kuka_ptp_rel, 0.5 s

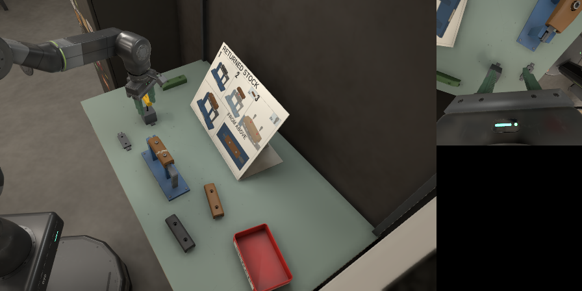R joints -52 41 64 0 75 81, 466 422 163, 0 0 -100, -47 -88 0, 58. Torso joints 394. Base. Camera 640 -331 865, 7 62 -78, 100 -8 2

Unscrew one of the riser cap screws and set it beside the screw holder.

PTP_REL {A1 8.33, A2 -6.09, A3 7.78, A4 -0.15, A5 -1.69, A6 48.99}
GRIP(22.4)
